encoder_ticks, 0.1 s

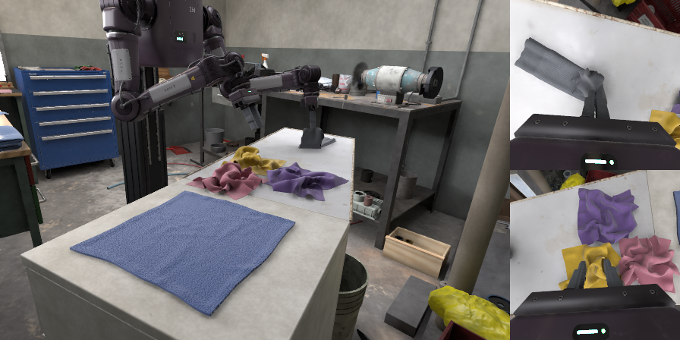R joints 4 9 -23 119 -36 -93 61, 473 -81 946, 48 0 -88, 0 -100 0, 33. L joints 25 -7 27 85 -54 -101 43, 567 267 895, 18 -7 -98, 22 -97 11, 2. Torso joints 785. Base. Camera 910 -1006 1160, -40 85 -34, 90 44 4
2090,2151,1791,3402,1633,990,2736,33,2332,1965,2355,3014,1428,896,2537,2,785,0,0,2048

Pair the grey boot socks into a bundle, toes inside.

2090,2151,1791,3401,1633,990,2736,33,2301,1964,2372,3066,1385,945,2502,0,785,0,0,2048
